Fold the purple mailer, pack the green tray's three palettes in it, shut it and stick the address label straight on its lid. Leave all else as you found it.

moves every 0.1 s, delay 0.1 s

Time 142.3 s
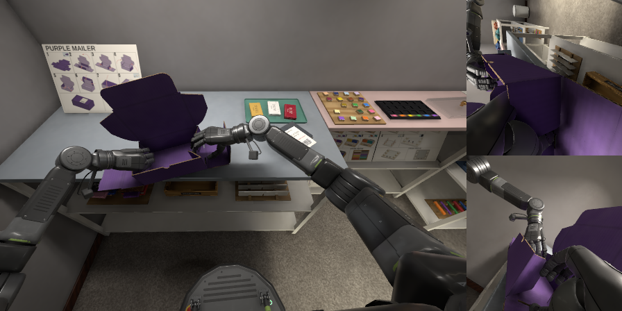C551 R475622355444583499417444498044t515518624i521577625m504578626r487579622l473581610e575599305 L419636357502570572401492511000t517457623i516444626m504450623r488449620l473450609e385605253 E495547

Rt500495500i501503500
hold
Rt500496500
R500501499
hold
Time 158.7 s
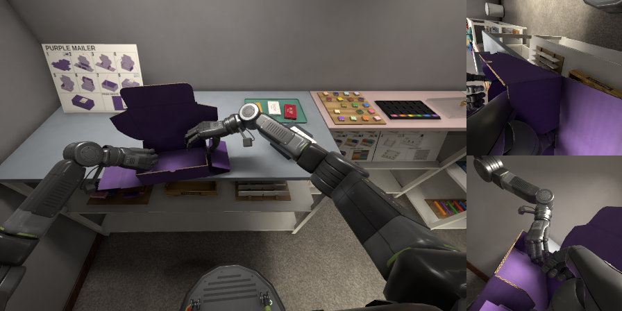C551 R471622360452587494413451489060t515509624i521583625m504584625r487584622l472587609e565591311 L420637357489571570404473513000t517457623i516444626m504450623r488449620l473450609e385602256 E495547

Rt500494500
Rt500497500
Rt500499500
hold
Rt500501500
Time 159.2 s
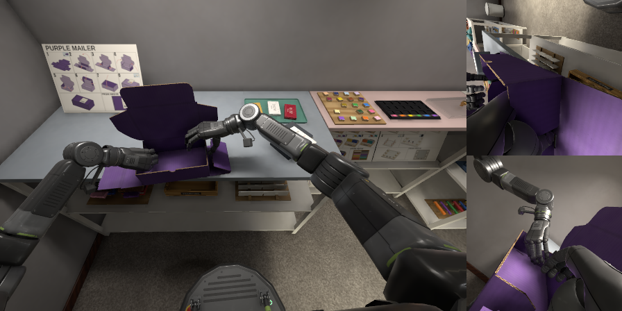C551 R471622360452587494413451489064t515505624i521584625m504584625r487584622l472587609e565591311 L420637357489571570404473513000t517457623i516444626m504450623r488449620l473450609e385602256 E495547

R500495500t500499500i500503500m500502500r500503500l500501500
R500487500
R500476501t501496500i500505500m500505500r500505500l500504499
R501468501
R505461500t500496500i500505500m500505500r500505500l500505499e512483506
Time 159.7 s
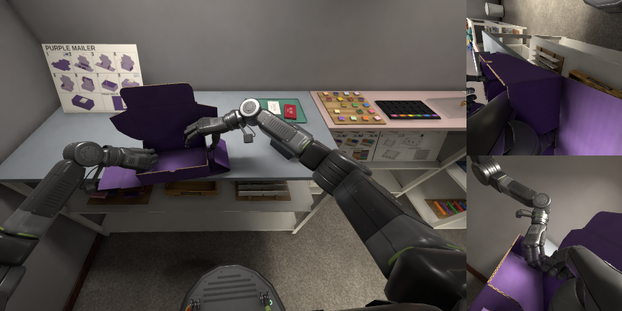C551 R471616360452587494413451489069t515503624i521588625m504588625r487588622l472589609e566590312 L420637357489571570404473513000t517457623i516444626m504450623r488449620l473450609e385602256 E495547

R509458500500501501500t500499500e517482505
R519465501499502503500t500497500i500505500m500505500r500505500l500505498e523488501
R531479503499503504500l500503499
R540496505499503505500t500496500i500505500m500505500r500505500l500504498
R541508505499502507500t500497500m500504500
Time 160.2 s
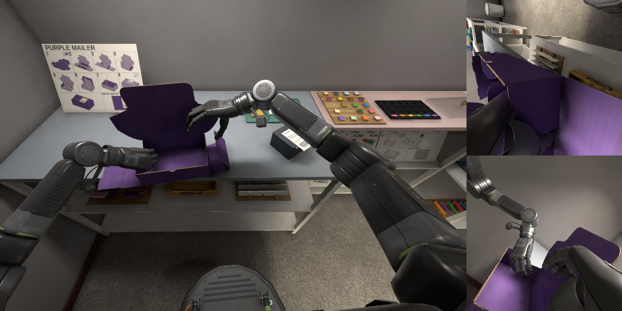C551 R482601361447585495415447492081t515499624i521595625m504595625r487595622l472597606e578584312 L420636357489571569404473513000t517457623i516444626m504450623r488449620l473450609e385602256 E495547

R535520505499502508500t500495500i500505500m500505500r500505500l500503498
R525530504499501508500
R516534503499500507500i500503500m500503500r500503500l499505498
R512532503499500506500t500499500l499505498
R508521502e499509494
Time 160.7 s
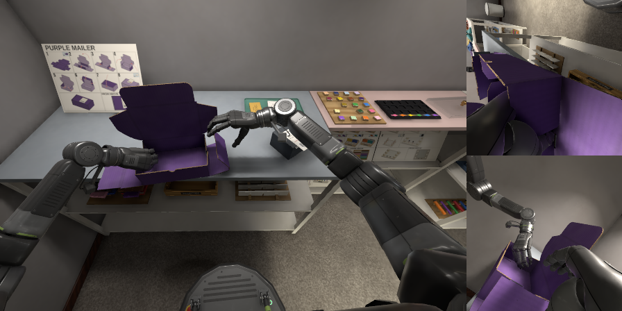C551 R494614362437577495423437494092t515493624i521600625m504600626r487601622l472599605e583595304 L420636357489571570405473513000t517457623i516444626m504450623r488449620l473450609e385602256 E495547

R503510501500500501500e500502498
Re501498500
hold
hold
hold
hold
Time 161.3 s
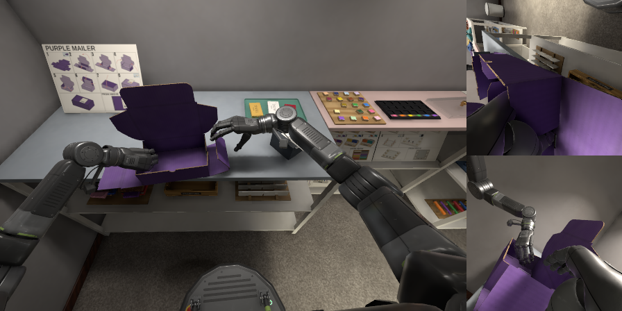C551 R495616363436577495423436494092t515493624i521601625m504600626r487601622l472600604e583596304 L420637357489571570405473513000t517457623i516444626m504450623r488449620l473450609e385602256 E495547

hold
R500499501
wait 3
R499507499500505503500t500499500i500501500m500501500r500501499l500501500
R498515498500511505500t500498500i500502500m500503500r500503499l500502499
R498523497500515508500
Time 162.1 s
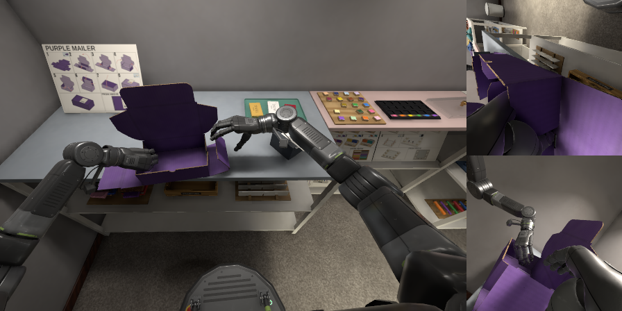C551 R495618363434575498425434497094t515492624i521601625m504601626r487601622l472601604e584599301 L420637357489571570404473513000t517457623i516444626m504450623r488449620l473450609e385602256 E495547

R497523498500515509500t500498500i500501500
R494520497501513509500
R490514496501510509500
R486507496
R485502497
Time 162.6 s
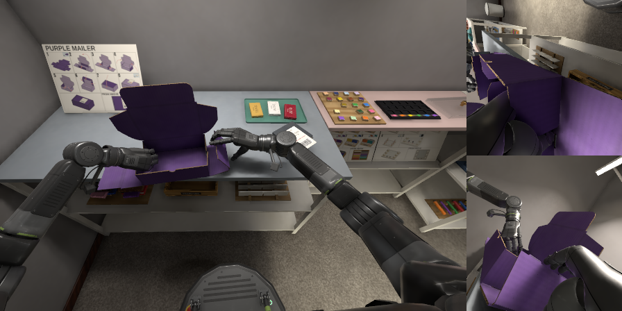C551 R492627361425565513436424512096t515490624i521603625m504603626r487603621l472602603e584611291 L420637357489571570405473513000t517457623i516444626m504450623r488449620l473450609e385602256 E495547

R485496498
R488495499500500500500
R492496499
hold
R499500500t501502501
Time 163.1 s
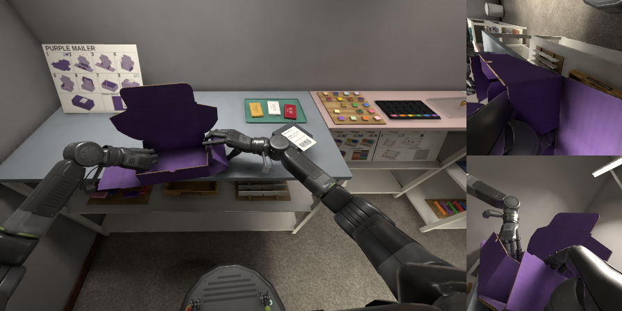C551 R486625361425565514437424512096t515489623i521603625m504603626r487603621l472602603e582611291 L420637357489571570405473513000t517457623i516444626m504450623r488449620l473450609e385602256 E495547

hold
hold
R495495500500498498500t500501500e502493507
R490490499499496496500t500503500i500499500m500498499r500497500l500498501e501487513
R486487499499494494500t500504501m500499500r500495500l500496502
R486489499499493494500t500512502i500496501m500498500
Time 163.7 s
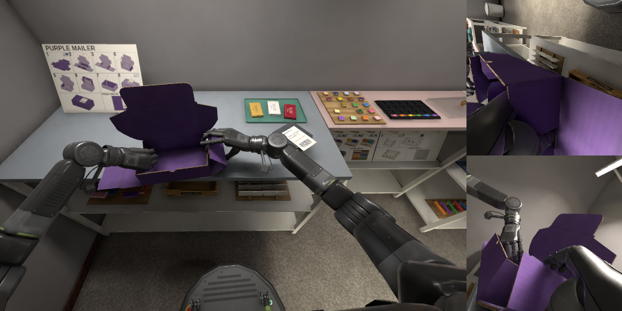C551 R484623360427567511434426510094t515493624i521602625m504602625r487602621l472601604e582607296 L420637357489571570405473513000t517457623i516444626m504450623r488449620l473450609e385602256 E495547

R487492500500492494500t500520503i499491502m500496501
R489495500500493494500t500522503i499490503m500495501
R490497501500494494500t500523501i499490502m500494500
R492498501500494495500t500514501i500495501m500497500
R492498501500494495500t500511500i500496501m500498500
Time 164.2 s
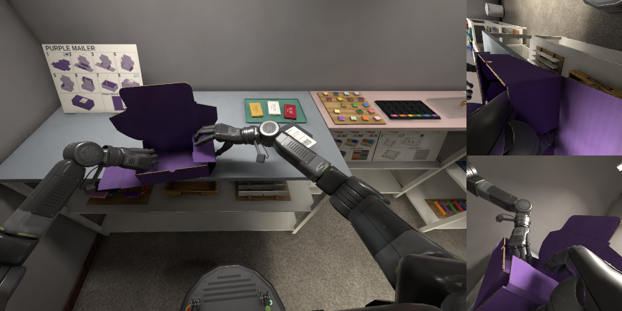C551 R479620359433574502426433502064t516514627i520590628m504596626r487599621l472599605e577601303 L420637357489571570405473513000t517457623i516444626m504450623r488449620l473450609e385602256 E495547

R492499501500495495500t499506500i500499500m500500501
R491500502500495495500t499502499i500500499m500499500r500498500l500499501
R491500501500495496500t499495499i500505499m500501500r500497500l500498501
R490501501500496496500t499496499m500501499
R491502501500496496500t499500499i500503499m500501499r500497501l500498501
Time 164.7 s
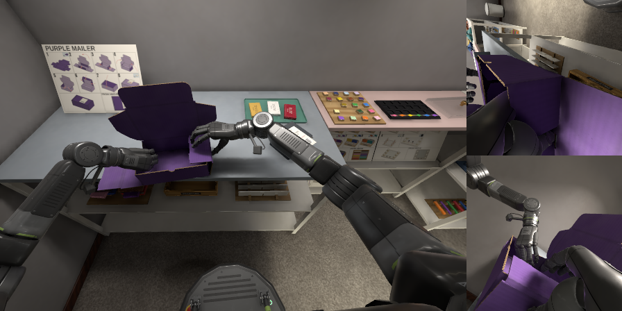C551 R476620360440580497420440495070t516509627i520591628m504595626r487597621l472597606e572596307 L420637357489571570404473513000t517457623i516444626m504450623r488449620l473450609e385602256 E495547

R491502502500496496500
R492503502501496496500
R492503501501497496500t499508500i500499500m500498500r500498500l500499500
R493502500501497497500t499510500i500498500l500498501
R494501500t499512500i500497500m500497500
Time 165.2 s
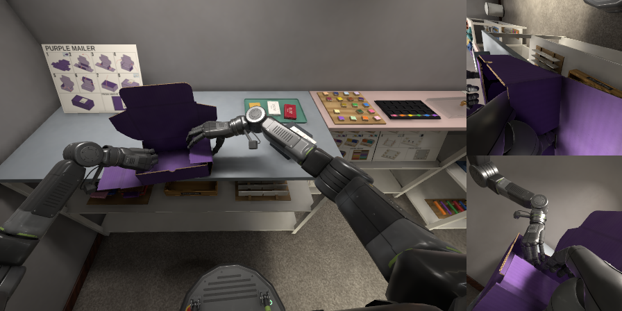C551 R473622360446584494416446490076t517503626i520592627m504595625r487594622l473594607e567593310 L420637357489571570405473512000t517457623i516444626m504450623r488449620l473450609e385602256 E495547

Rt499514500i500497500m500497500r500499500
Rt499516500i500496500m500497500r500498500l500498501
Rt499517499i500496500m500497500r500497500
Rt499518499i500496500m500497500l500498501
Rt499519498i500495499m500496500r500497500l500498501
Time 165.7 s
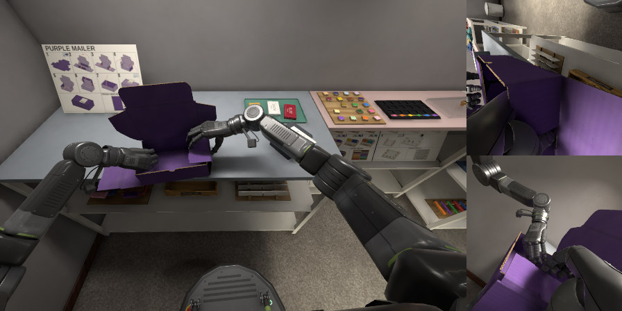C551 R473622360448585493416447489066t517507625i520586627m504591625r487591622l472592608e566592310 L420637357489571570405473512000t517457623i516444626m504450623r488449620l473450609e385602256 E495547

Rt500519498i500494499m500495500r500496500l500496501
Rt500518498i500494499m500494500r500494500l500494501
R497501501500499498500t499511499i500498500m500497500r500495500
R498503503501498494500t499504500i501503500m500501500
R498503503501497492500t499502500m500502500
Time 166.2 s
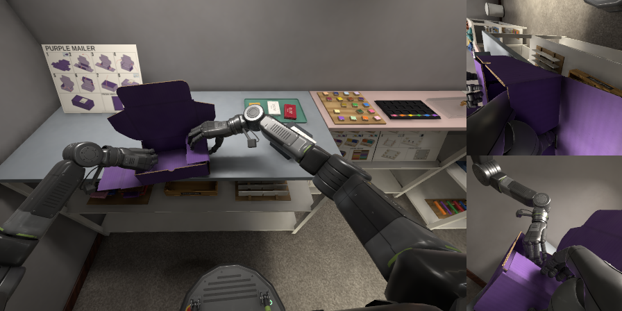C551 R473622361450586493415449488055t517513625i520582626m504584625r487584622l473586609e565591311 L420636357489570570405473513000t517457623i516444626m504450623r488449620l473450609e385602256 E495547

R498503502501498492500
R498503501501499492500t499506499i500496499m500496500r500495500l500495500
R498503501502499492500e498488506
R499502501502499492500
R499502501501500493500t499507500i500497500m500496500r500497500l500498500
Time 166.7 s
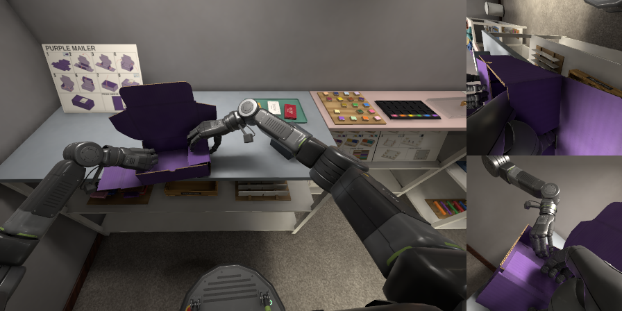C551 R473624361462592494409462485053t517514624i521581625m504583625r487580622l473581610e563585314 L420636357489571570404473512000t517457623i516444626m504450623r488449620l473450609e385602256 E495547

R499501500501500495500i500497500l500498500
Rt499506499i500497500r500497500
R500500500t499507499i499496500m500497499l500498500
Rr500498500l500498500
Rt500507499m500497499
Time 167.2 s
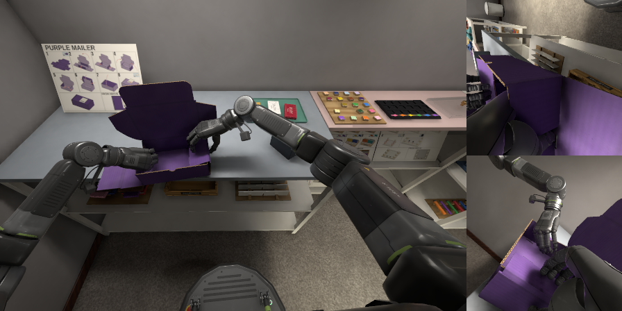C551 R474624361467594495407467484048t516516624i521579625m504580625r487576622l473578609e563584315 L420636357489571570404473512000t517457623i516444626m504450623r488449620l473450609e385602256 E495547

Rt500507499i500497500r500498500
R499503501500498498500m500498500l500499500
R497508501501495494500
R495513501502493490500i500497500m500498501r500499500l500498500
R496517501503494488500t499507500i500497500m500498501r500499500
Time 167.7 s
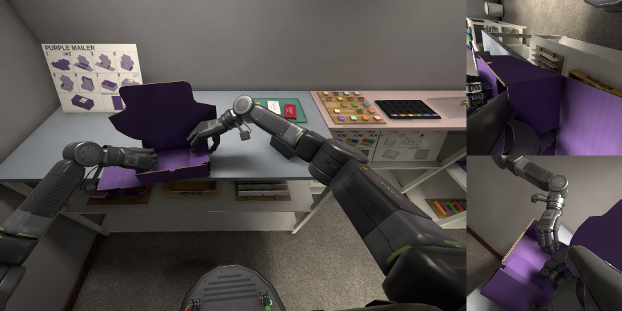C551 R473626362472596495406472480044t516519624i521577625m504578624r487574622l473577609e558582316 L420636357489571570405473512000t517457623i516444626m504450623r488449620l473450609e385602256 E495547

R497517501503496487500t500508499i500497499m500497500r500498500
R498514500503498486500t500509499i500496499l500498500
R499511499504499484500t500510498i500494499m500496499r500498500
R499508498504500483500t500510499r500498500
R499506498504500486500t501509499i500495500m500497500l499498500
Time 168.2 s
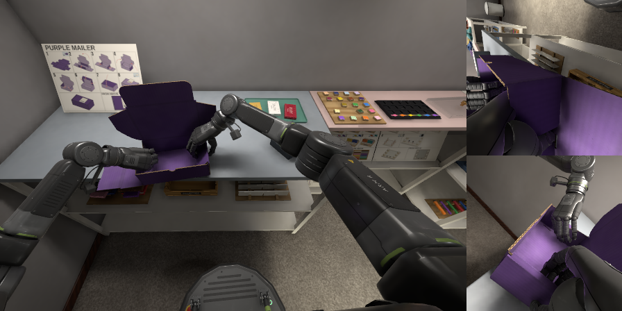C551 R474632362495600499403495475034t516525623i520573624m504574625r487572622l473574609e551577317 L420636357489571570404473512000t517457623i516444626m504450623r488449620l473450609e385602256 E495547

Rt501510499i500495500m500497500r500498500l499497500
Rt501511498i500494500m500497500r500498500
Rt501513497i500494499m500496499r500497500l500497500
Rt502515496i500493499m500496499r500497500l500497500
Rt501511498i500496500m500497500r500497500
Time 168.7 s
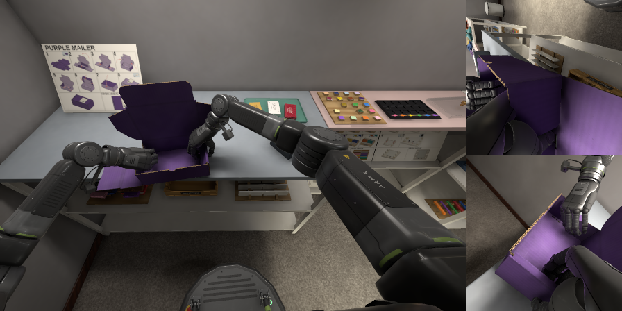C551 R474633362505600502403505475025t516528623i520568625m504569624r487569622l472570609e549576318 L420636357489571570405473512000t517457623i516444626m504450623r488449620l473450609e385602256 E495547

Rt501506499i500499500m500500501l500498500
Rt501503500i500501500m500502501
Rt501501500i500502500
R500501499t501501500
R501500500t501507499i500498500
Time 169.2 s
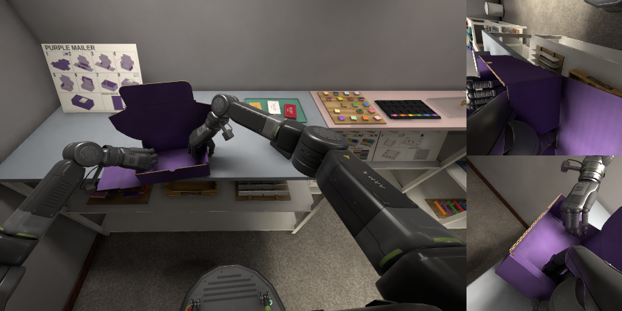C551 R474633362505600502403505475027t516527624i521569625m504569625r487566622l472568609e549576318 L420636357489571570404473512000t517457623i516444626m504450623r488449620l473450609e385602256 E495547

R502500500t502517495i500493498m500497499
R502500500t502524491i500488497m500494498
R502499500t502523491i500488496
R500498500500500500500t502522492i500488497m500494499r500498500l500498500
R499498499t502520493r500497500l500497500
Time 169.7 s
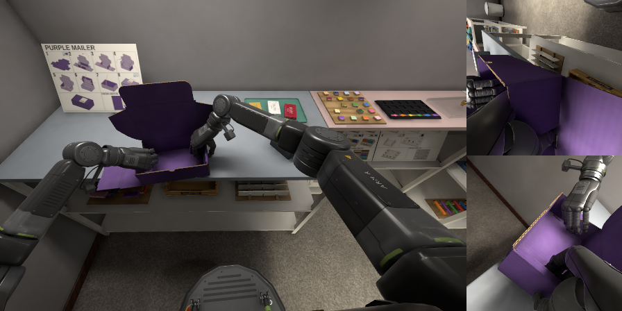C551 R476634362505600501403505475011t517537621i521561623m504564623r487566622l472568609e551576318 L420636357489571570405473512000t517457623i516444626m504450623r488449620l473450609e385602256 E495547

R498498499i500492498r500497500l500497500
R498498499t501519493i499491498m500497500r500496500l500497500
R498497499i499490497m500496499l500497500
Rt501519492i499489497m500496499r500497500l500497500
Rt501519492i500488496m500495499r500497500l500497500
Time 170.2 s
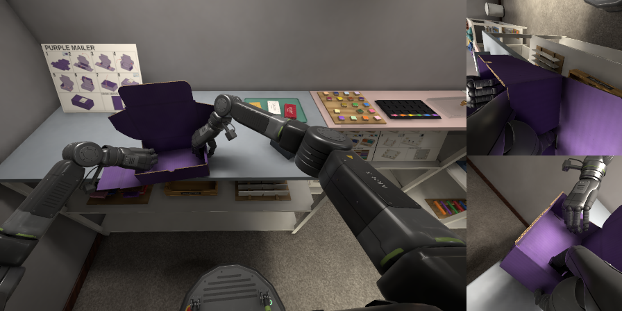C551 R476633362505600502403505475005t517540622i520560624m504560623r487561622l472563609e551576318 L420636357489571570405473513000t517457623i516444626m504450623r488449620l473450609e385602256 E495547

hold
Rt502520492i500488496r500498500l500498500
Rt502521491m501495498r500498500l500498500
hold
Ri499488496m500494498
R498499500l500499500
R498501500m500494497
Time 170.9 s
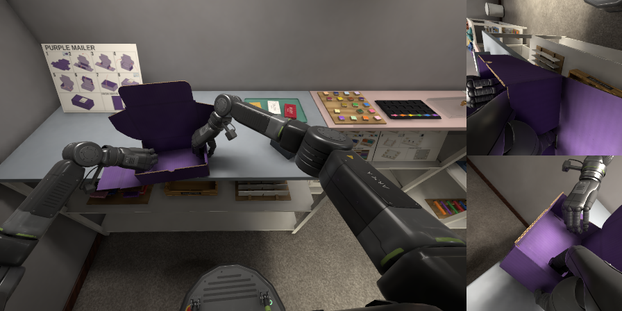C551 R476633362505600502403505475004t517540622i520559625m504558624r487558622l473559609e551576318 L420636357489571570404473513000t517457623i516444626m504450623r488449620l473450609e385602256 E495547

R498504500t501521491
R498505500
R498506500t501518493i500492497m500495498r500499499
R498507500t500513495i500495498m500497498
R498509500t499510497i500497499m500498499
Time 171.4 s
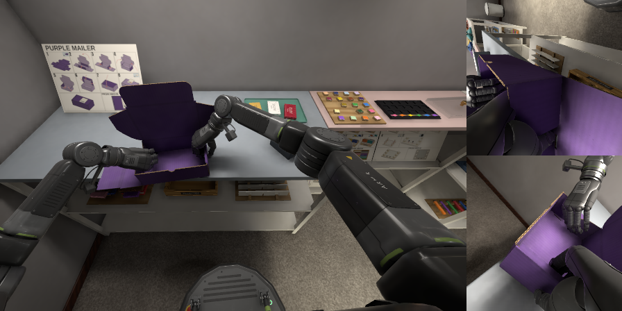C551 R476634362505600502403505475004t517539623i520558624m504558623r487557622l473559609e551577318 L420636358489571570405473513000t517457623i516444626m504450623r488449620l473450609e385602256 E495547

Rt499508497i500498499
Rt499508498m500499500
hold
Rt500510497
hold
R500500501i500497500m500498500
Rm500498499
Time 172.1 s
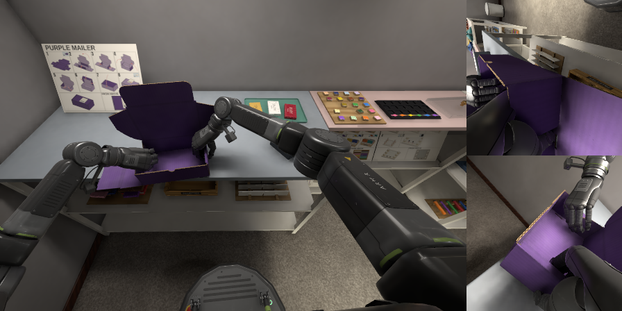C551 R476636362505600502403505475005t516538623i520558624m504558623r487557621l473559609e551577318 L420636357489571570405473513000t517457623i516444626m504450623r488449620l473450609e385602256 E495547

Rl500499500
Ri500496499m501496499r500499500
R500500500
hold
Rt500511497m500496498r500499500
Rr500498500l500499500
Rt500508497i500497499m500497498r500499500
Rt500503499i500499500m500499500l500500499
Rt500499499i500501500m500501500r500501500l500501500
Rt500499500i500502500m500501500r500502500l500503500
Rt500498500i500502500m500502500r500503500l500503501
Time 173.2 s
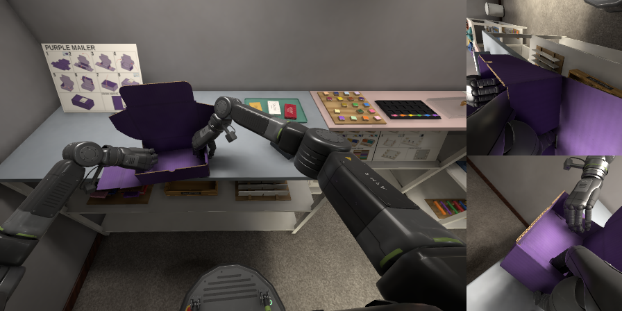C551 R476635362505600502403505475006t516537624i521559625m504558624r487556622l473557609e551577317 L420636357489571570404473513000t517457623i516444626m504450623r488449620l473450609e385602256 E495547

Rt500498500i500503500m500503500r500503500l500503500
Rt500496500i500504500m500504500r500504500l500504500
Ri500504500m501504500
Rm501503500
hold
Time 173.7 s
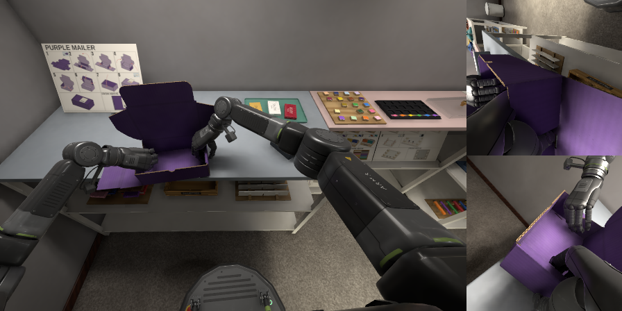C551 R476635362505600502403505475016t516533624i521564625m504563624r487561622l473563609e551577317 L420636357489571570404473513000t517457623i516444626m504450623r488449620l473450609e385602256 E495547

Ri500499500
Rm500499500
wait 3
Rm499499500
R501500501i500498499
R502500501
Rm500498500
R501500500
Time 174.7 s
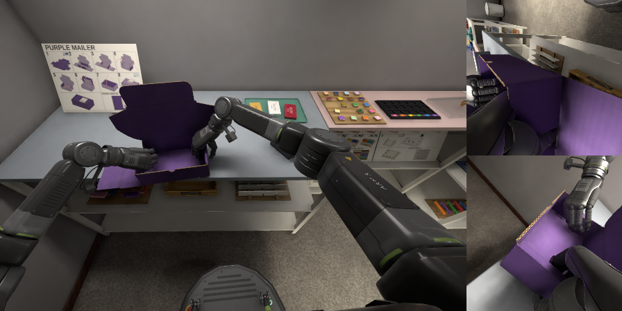C551 R477636362505600502403505475017t516532624i521565625m504563624r487562622l473563609e551577317 L420636357489571570404473513000t517457623i516444626m504450623r488449620l473450609e385602256 E495547

hold
hold
R500500502507500500500t500501500 Lt501479491i504517494m501502500
R499500503514499501500i500498500 Lt501482492i504515494m501501500r499499500
R499498504520499502500 Lt500484493i503514495
R499497504522499503500t499497501i500499501m500501501r500503500l500504500 Lt498485494i501513495m500500499
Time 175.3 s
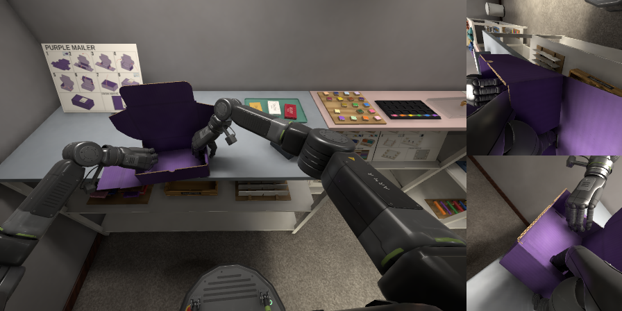C551 R476636363504599514403508475016t516533624i521564625m504563624r487562622l473563609e557578318 L420636358490570571404473512000t520458623i519444626m504450623r488449620l473450609e385602256 E495547

R499495505524499503500 Li501512496r500499501
R499495505525498503500r500502500l500503500 Lt498486495m500499500
R498496506525498503500t499499500 Li501511496
R498497505524498503500e516499498 Lt497486495
R498497505522499502500 Lt497486495r500501500
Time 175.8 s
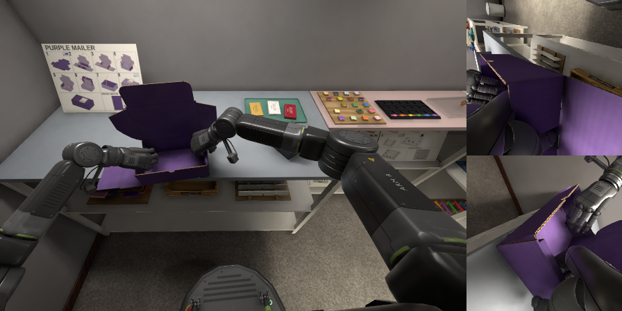C551 R475633367499585552403513477019t515530625i521565626m504564625r487565622l473567609e568578317 L420636358490570571404474512000t519459624i520445626m505449623r488447621l473450609e385602256 E495547

R499497505518499502500t500503500i500498500m500497500r500497500l500497500
R499499503511499501500t500503499i500497499m500499500r500493500l500493500 Lt497487495i501510496
Rt501507498i500495498m500499499
Rt501511497i500492498m500499499 Lr500501500
Rt501512497i500492498m500498499
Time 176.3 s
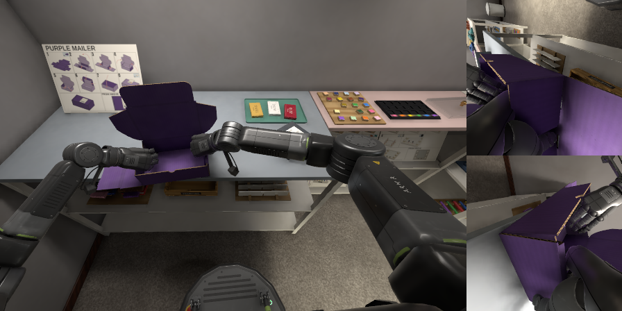C551 R474632369496572569404515479013t516534623i521563625m504562625r487558622l473561609e570579316 L420636358490570571404474512000t519459624i520445626m505449623r488448621l473450609e385603256 E495547

Rt500508498i500494499
Rt500507498i500495499m500498500r500499500l499499500
Rt501507498i500495499
Ri500495498
Rt501508497
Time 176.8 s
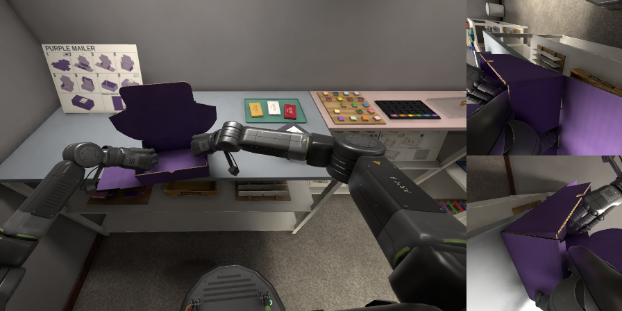C551 R475632369497572569403516479007t515538623i521559625m504560624r487557622l472559609e570579316 L420636358490570571404473512000t519459624i520445626m505449623r488449621l473450609e385603256 E495547

Rt501510497i499494498m500498500r500498500l500498500
hold
R499501500
R499504500
R499507500t500508498i500495499l500499500
R499509500500500500500t501506498i500496499
R500511500t501505499i500497500
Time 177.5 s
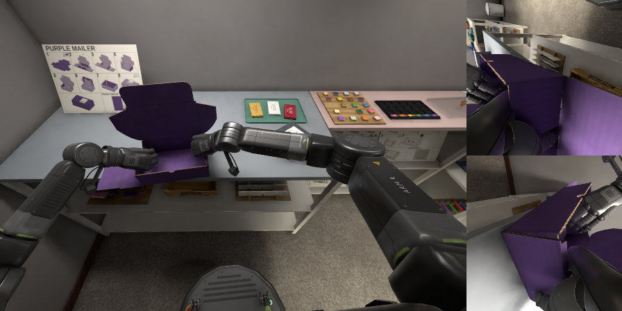C551 R474633369496572569403515479006t515537623i520558625m504558624r487555622l472557609e570580316 L420636358490570571404473512000t519459624i520445626m505449623r488449621l473450609e385603256 E495547

R500511501t501504499i500499500m500501500
R500509501t501502500
Rt501501500i501500500m500502501
R501506500
Rt501501499i500501500
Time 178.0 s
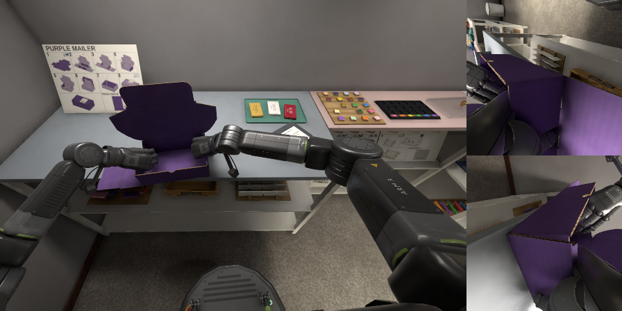C551 R474635369496572569403515479009t515535624i521559625m504559625r487555622l472557609e569581316 L420636358490570571404473512000t519459624i520445626m505449623r488449621l473450609e385603256 E495547

hold
Rt501501500
hold
Rt502506499i500498500
Rt502510497i500496499m500499499
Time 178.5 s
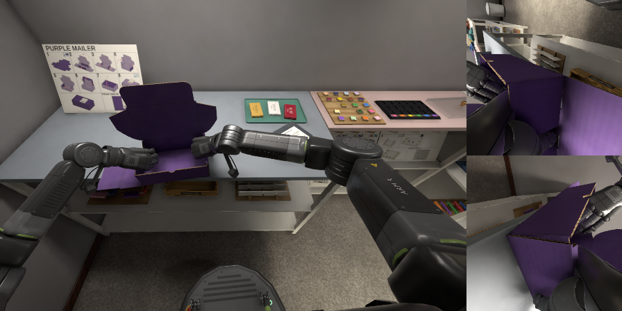C551 R474635369496573568403515479011t515534624i521560625m504559625r487555622l472557609e569581315 L420636358490570571404474512000t519459624i520445626m505449623r488449621l473450609e385603256 E495547

Rt502514495i500493498m500497499
R501506502t502514495
R501509501t502514495i500494498m500497499r500499500l500499500
R501512501
R501515501t502514495
